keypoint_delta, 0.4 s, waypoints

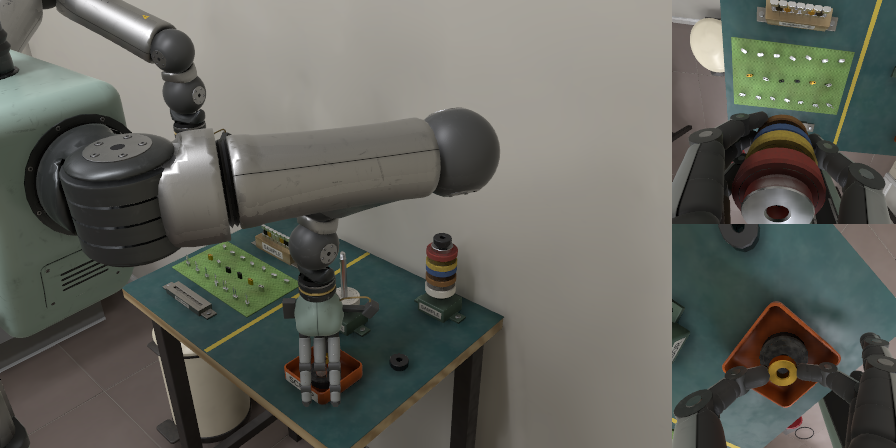R -55 743 830, 1 100 -1, -3 -1 -100, 24, tips 0 -23 128, 23 86 142, 0 19 130, -23 82 143. L -293 591 1127, -1 100 0, 73 0 -68, 51, tips 0 33 145, 23 -26 146, 0 -36 147, -23 -27 146. Base. Camera 1530, -2 50 87, 100 5 0

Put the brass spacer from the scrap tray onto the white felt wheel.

R510440534495499485503500514t500504498i500493503m500492497r500495502 L500499500489500510510501490t500471490i500513496m500521496r500515496 B500500500
